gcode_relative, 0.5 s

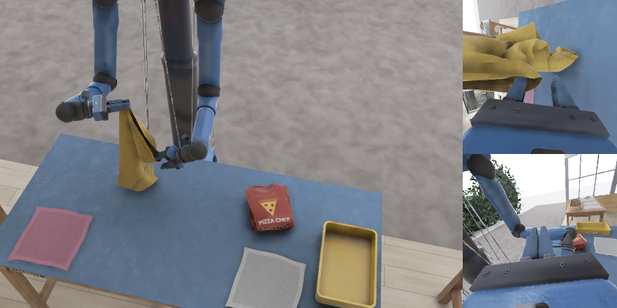R 451 -17 505, -39 92 2, 92 39 0, 6. L 469 83 208, -4 -80 -59, 0 59 -81, 49. Base. Camera 1572 622 1691, -63 -13 -77, -22 98 1

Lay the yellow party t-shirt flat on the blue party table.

T1 G91 G1 X0.0 Y0.0 Z0.0 A0.0 B0.0 C0.0 S3.6
T2 G91 G1 X-0.1 Y0.1 Z-0.6 A-0.2 B0.0 C0.0 S40.6
